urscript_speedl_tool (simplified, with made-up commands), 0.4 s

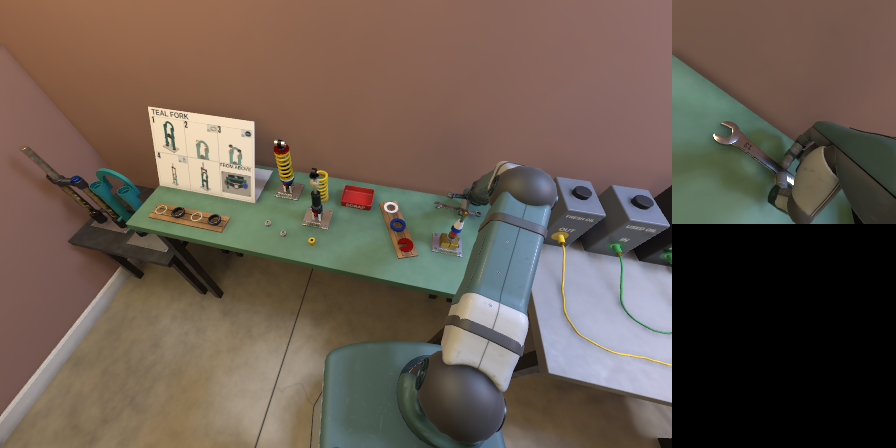R 480 797 658, -1 100 -6, 43 6 90, 1, tips 18 34 106, 19 56 108, 7 44 64. Base. Camera 798, 0 80 60, 100 0 0

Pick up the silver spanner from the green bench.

speedl(in_tool([-0.002, -0.004, -0.059, 0.00, 0.00, 0.00]), a=5)
rq_move(255)
set_thumb([0.002, 0.002, -0.001])
set_index([0.000, 0.000, 0.000])
set_middle([0.000, 0.000, 0.000])
set_base([0.000, 0.000, 0.000])
